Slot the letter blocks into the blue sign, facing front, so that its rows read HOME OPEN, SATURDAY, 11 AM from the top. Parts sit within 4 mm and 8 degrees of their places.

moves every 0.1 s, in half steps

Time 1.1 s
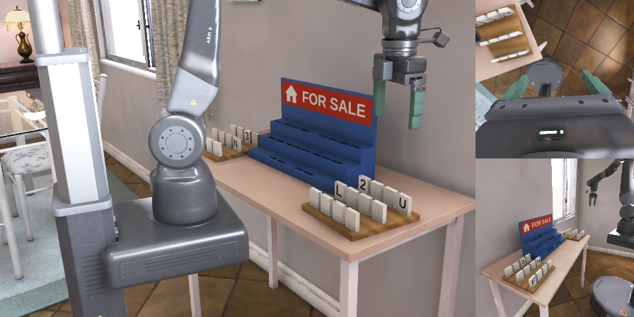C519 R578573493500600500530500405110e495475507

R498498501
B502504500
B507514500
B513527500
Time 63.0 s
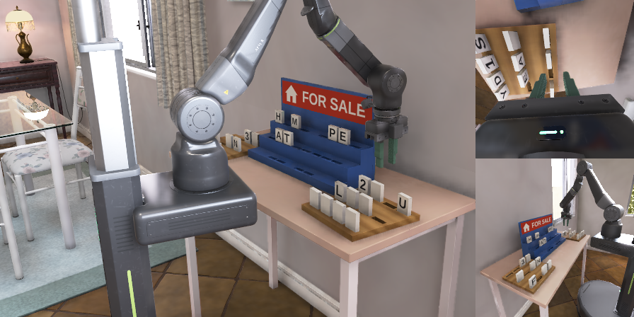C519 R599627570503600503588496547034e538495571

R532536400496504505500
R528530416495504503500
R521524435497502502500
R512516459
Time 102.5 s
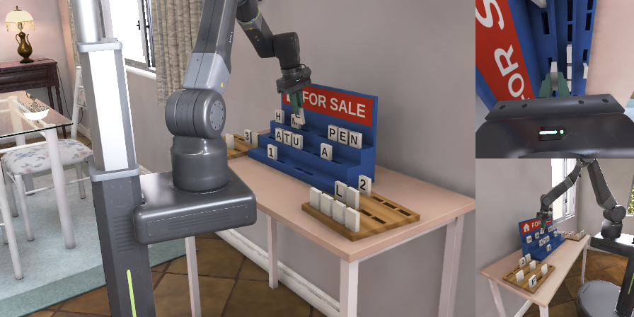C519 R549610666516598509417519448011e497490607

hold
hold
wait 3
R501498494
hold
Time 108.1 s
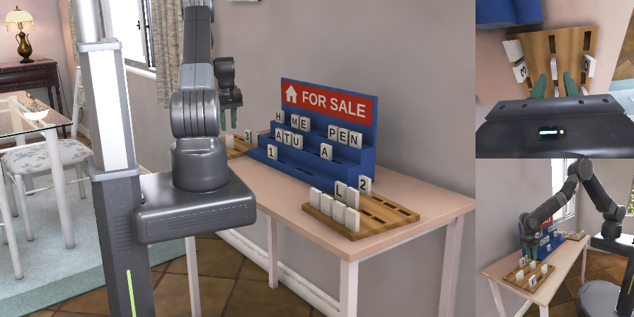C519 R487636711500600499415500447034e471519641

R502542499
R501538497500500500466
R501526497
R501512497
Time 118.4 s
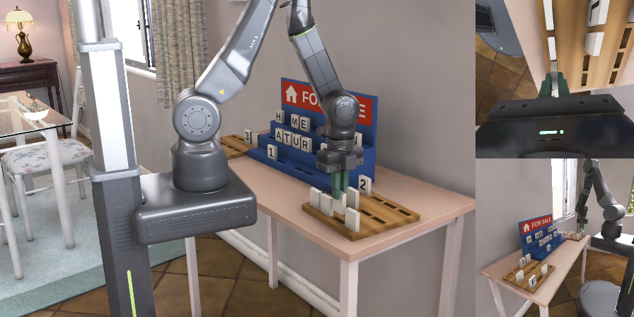C519 R561636544500600500589500545011e532489558

R510438513497544499500
R507444531496566498500
R503454550498580497500
R497464570500590496500
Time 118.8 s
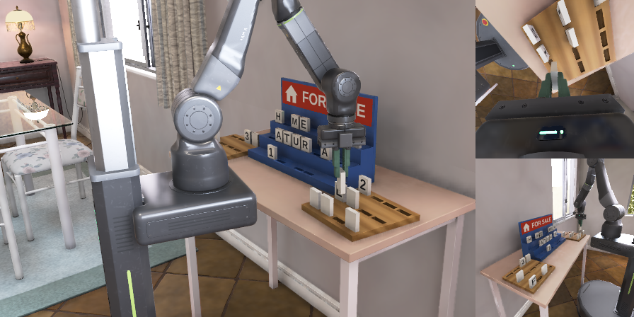C519 R562623551501600497600499499011e519482560

R493472587501598497500
R490480601502600499500
R487488612503600498500
R485494623503602498500
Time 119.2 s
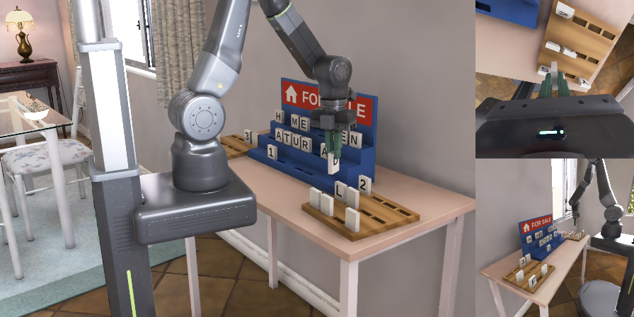C519 R561618572501600496572496431011e512480570

R482498627503602498500
R484502628503602498500
R482504627504602500500
R483508624504602500500
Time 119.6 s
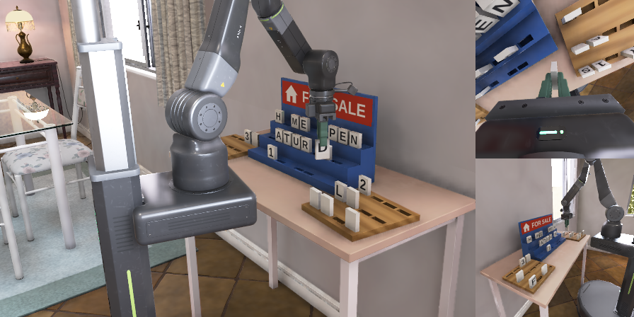C519 R558618597501600496513496401011e509483583

R484510618504600500500
R488510609504596500500
R492508597504588500500
R496508580502576499500
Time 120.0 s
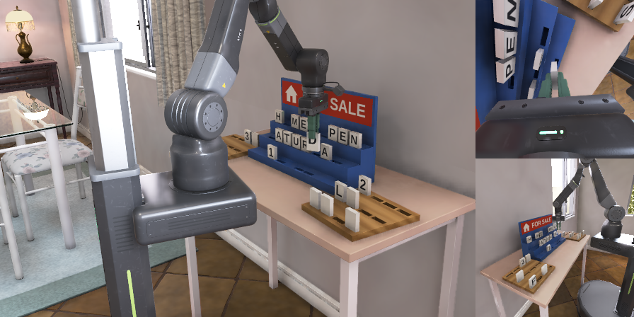C519 R555620625500600499436499423011e509487595

R499508562502560499500
R502504537502538499500
R504500514502518499500
hold
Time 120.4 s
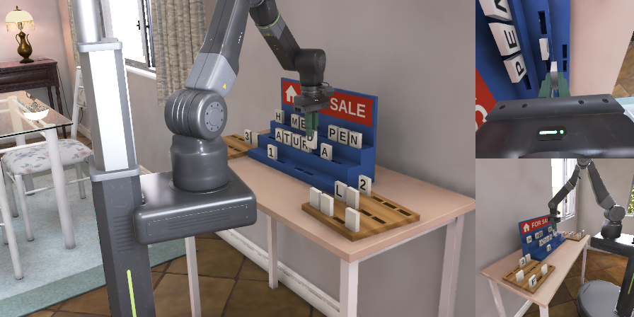C519 R556621635500600499416499446011e509490600

hold
R499498498
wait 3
R500498496
hold
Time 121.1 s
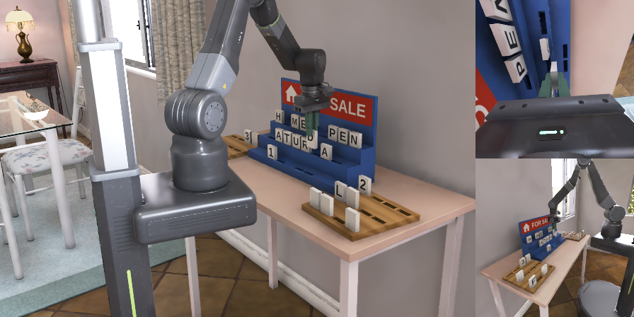C519 R556621634500600499415500447011e509490600

R500498496
hold
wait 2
R512508504
R522518510
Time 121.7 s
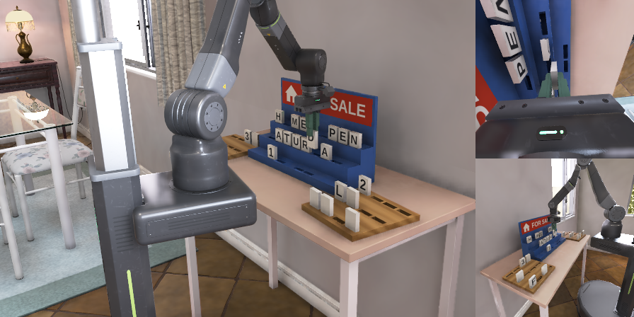C519 R557622635500600499415500447011e510491601

R519526507
R507528503
R500526500
R499524498
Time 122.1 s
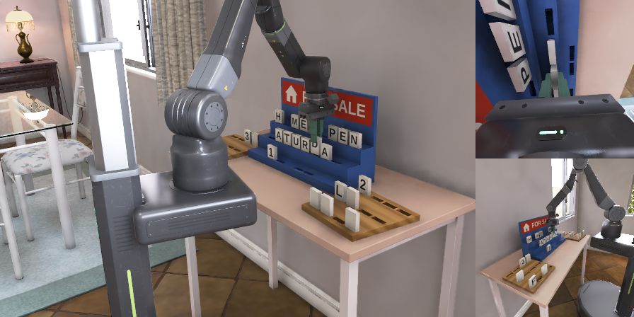C519 R560628636500600499415500447011e514495605

R498520497
R498514497
R499506498
R499502498
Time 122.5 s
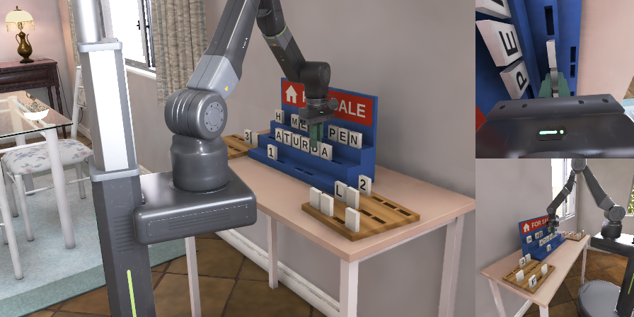C519 R560631636500600499415500447011e515497606

hold
hold
R499502498500500500523
hold
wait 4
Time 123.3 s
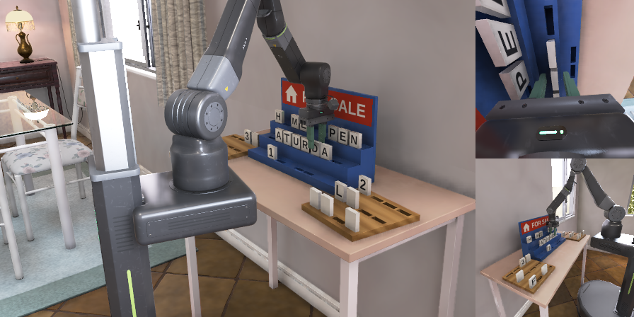C519 R560632636500600499415500447034e516497607

hold
hold
R498494497
R498476497
R499458494
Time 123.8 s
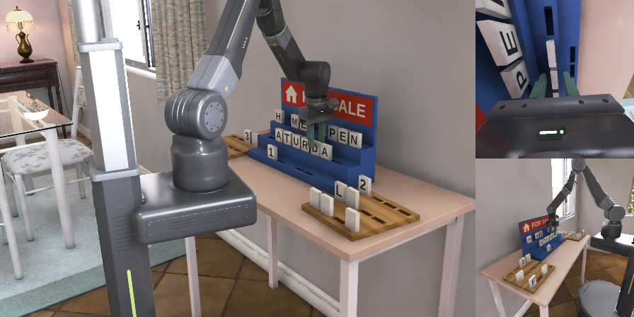C519 R559630636500600499415500447034e515496606

R504456476
R506466454
R508478429502502499500
R508486410502504499500
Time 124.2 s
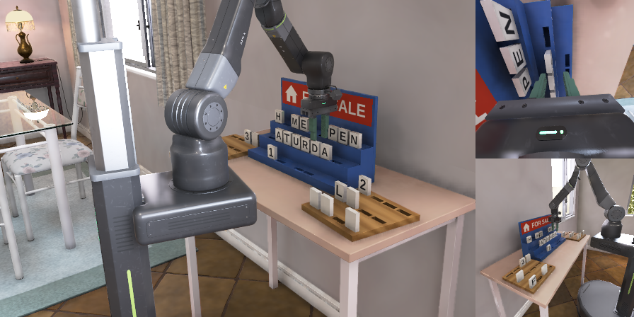C519 R561623627500600500415500447034e513490597

R507492394500504500500
R508500384
R510506376500504500500
R508510370
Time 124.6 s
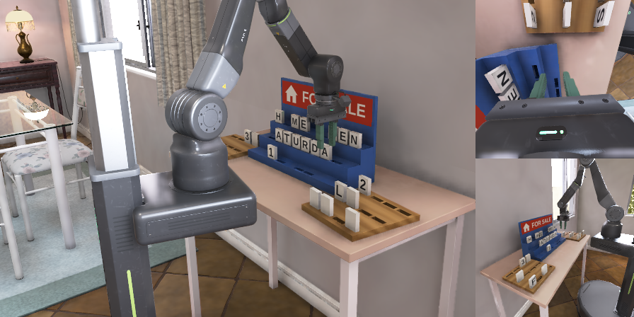C519 R562622606500600500414500449034e515486585

R507514368498504501500
R505518369498504501500
R506520371499504498500
R506522371499504498500
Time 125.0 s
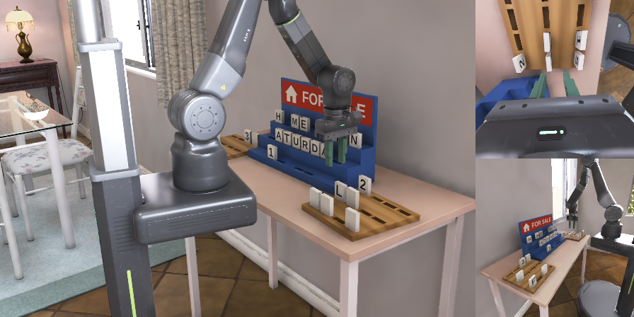C519 R564626573500600501412500452034e522485572

R506522374
R507522380498502501500
R506522390497504499500
R506520400
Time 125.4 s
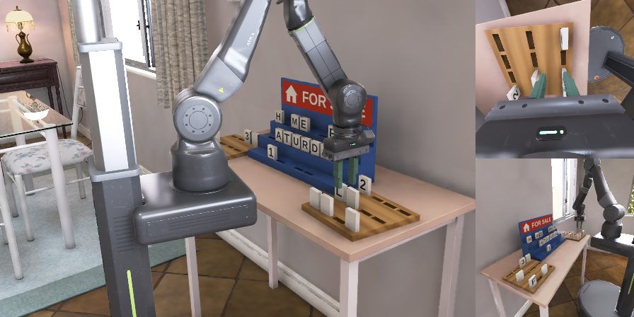C519 R565631547500600501411500454034e530488558

R503516418
R503512437498502501500
R503508463
R501504483
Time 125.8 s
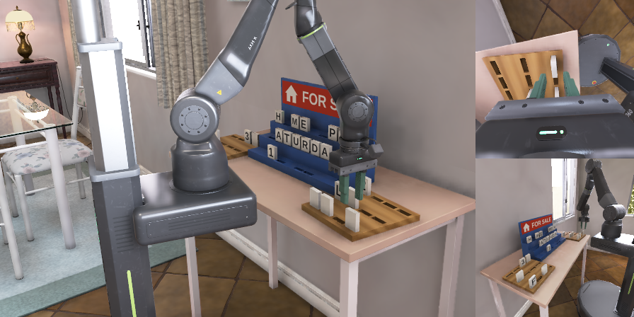C519 R566634533499600500411500455034e534490550

hold
hold
hold
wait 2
R498500504
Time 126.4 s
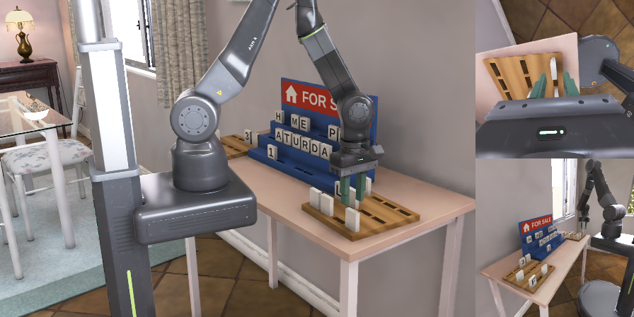C519 R566635532499600500411499455034e535491549

hold
R497498502
hold
hold
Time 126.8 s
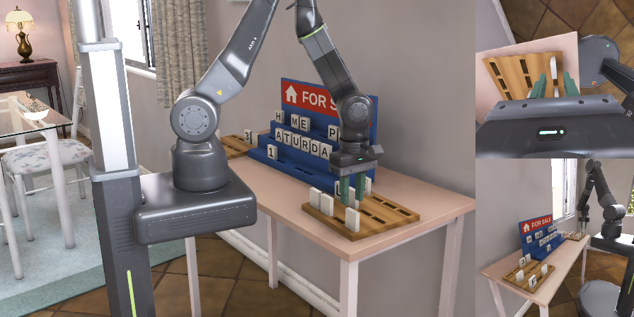C519 R566635532499600500411499455034e534491550

R500518500
R502536499
R502542499
R498538501500500500466
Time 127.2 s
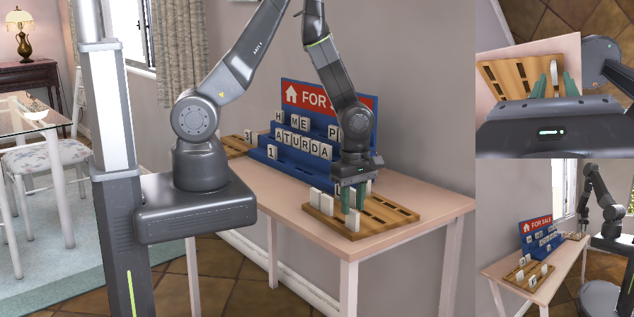C519 R566642532499600500411499455034e540495549

R498526501
R498512501
hold
R497500499
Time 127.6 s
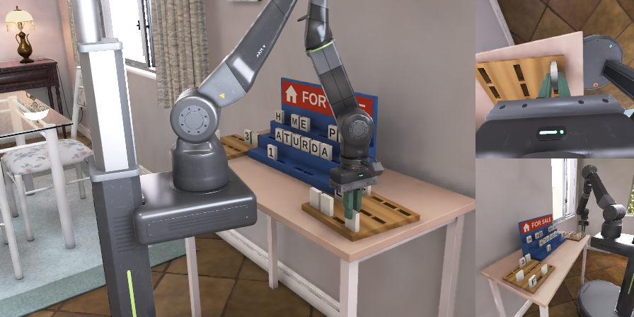C519 R566645532499600500411499455011e544498549

hold
hold
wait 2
R498482501
R498462501
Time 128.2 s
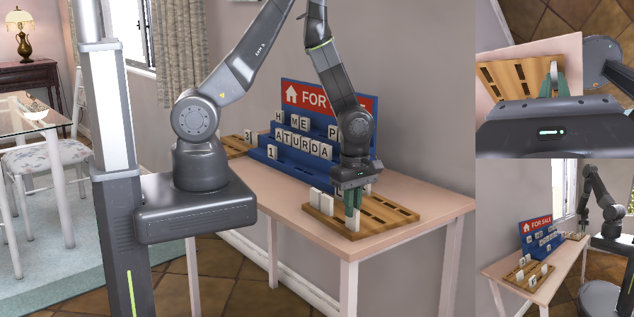C519 R566642532499600500411499455011e543497549

R498450501
R498444504500496500500
R499446517500474500500
R498454534500446500500
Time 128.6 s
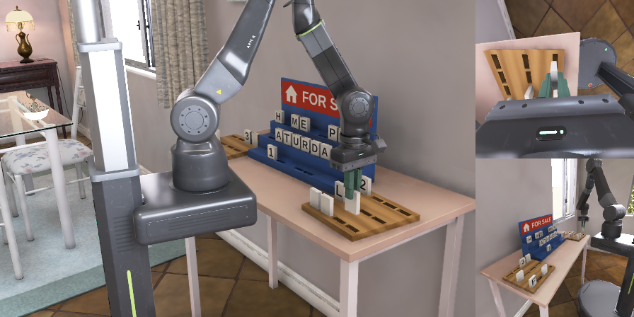C519 R566631535500600500418499443011e532489551

R499462555500424500500
R500468568502410499500
R499472578500402500500
R500478587500400500500
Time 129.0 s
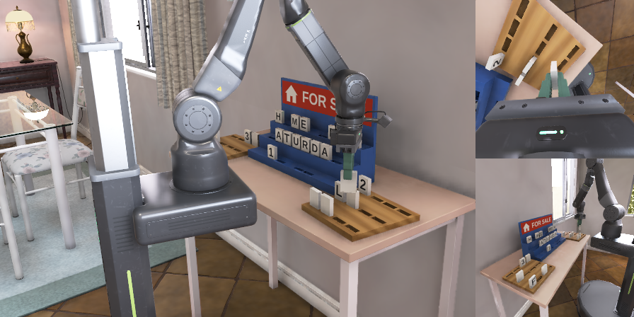C519 R567624551500600499474499403011e524485559

R501482596500400500500
R502486600503400501500
R499490604503400501500
R500492606500400500500
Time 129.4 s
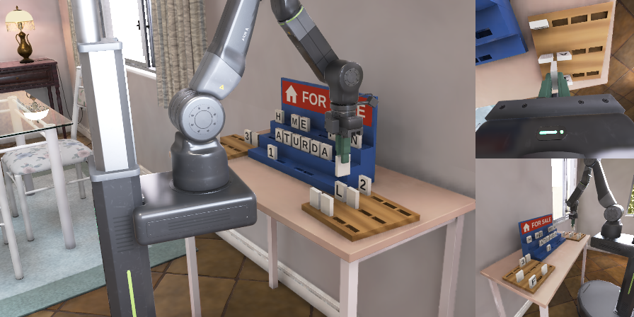C519 R567621573500600500549500413011e520484569

R500494606500400500500
R501496603503400501500
R502498598503400501500
R501498592500402500500
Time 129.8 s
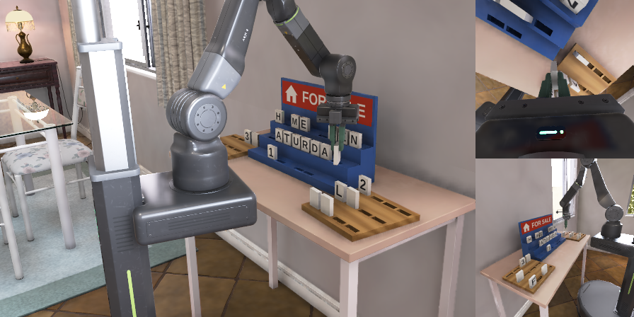C519 R568621593500600500593500463011e518486580

R500500583500402500500
R501500573502402499500
R501500558503412501500
R500500545501430502500
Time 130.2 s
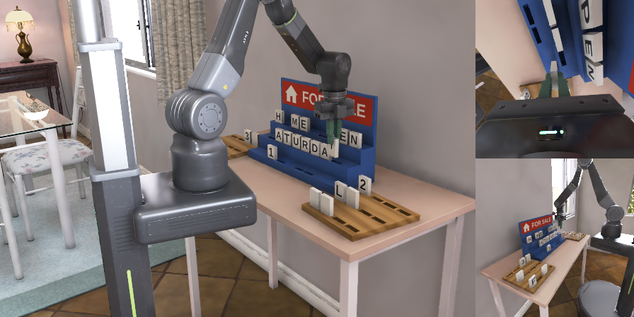C519 R569621611500600500592500540011e517488589

R498500527500456500500
R497500511502480499500
R498498501502492499500
hold
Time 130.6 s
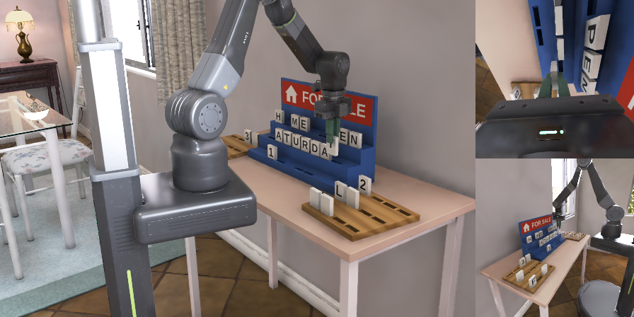C519 R569621614500600500585500553011e517489590

hold
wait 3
R500500496
hold
R498498497
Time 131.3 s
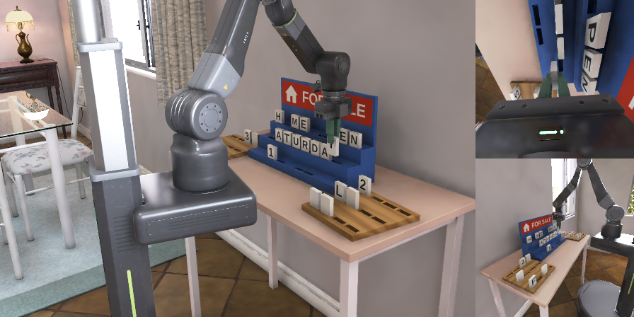C519 R569621614500600500585500553011e517489590

hold
hold
R510510505
R522520510
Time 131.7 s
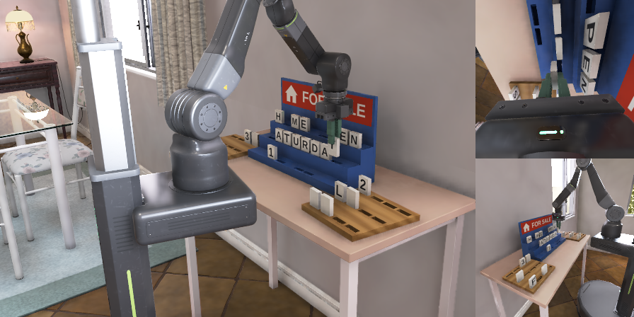C519 R570623614500600500584500553011e518490591

R520526509
R508526505
R501526502
R499526498
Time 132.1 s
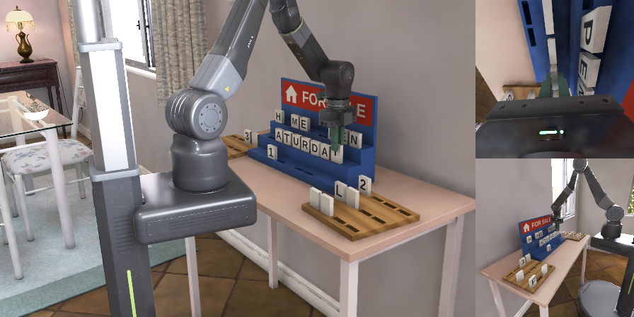C519 R572629616500600500585500553011e523494595

R499520498
R498514497
R499508498
hold
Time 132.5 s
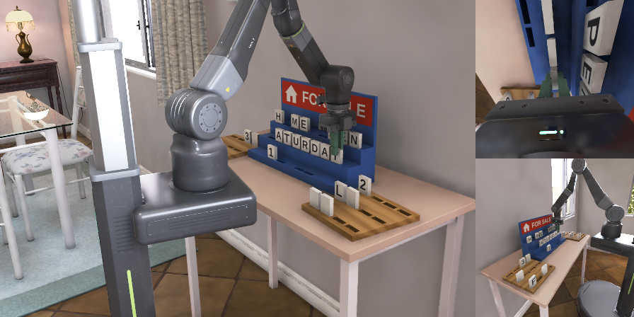C519 R572632616500600500585500553011e525496596

hold
R499500498500500500523
hold
hold
R499500498
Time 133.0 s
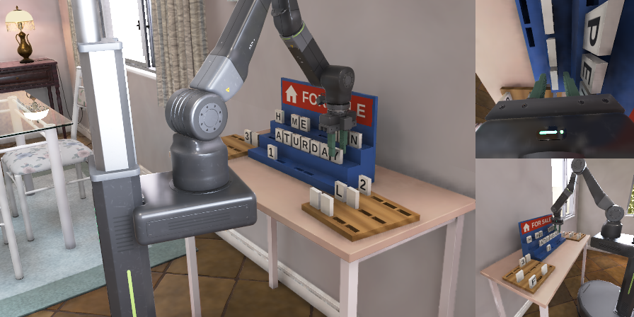C519 R572632616500600500585500553034e525496596

hold
hold
hold
hold
hold
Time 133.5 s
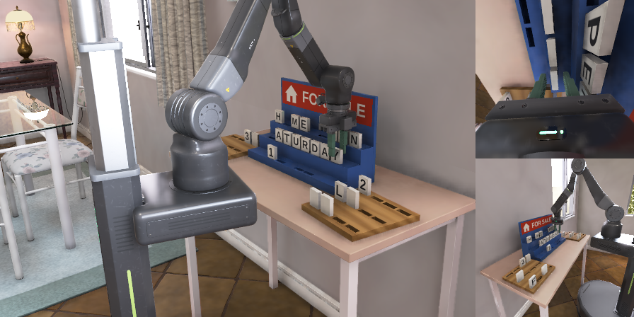C519 R573632616500600500585500553034e525496596

R499476498
R499456494
R502456473502502499500
R506468449502504499500
